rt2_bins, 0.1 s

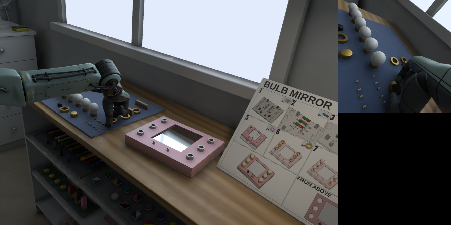R 548 25 6, 2 1 -100, 82 57 2, 15, tips 23 32 128, 23 79 130, 8 52 81, -13 48 73. Base. Camera -21 -716 498, 69 58 -43, 67 -74 9

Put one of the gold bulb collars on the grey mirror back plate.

0 128 128 132 128 128 128 255 128 128 128 128 128 128 128 128 126 128 129 127 128 128 128
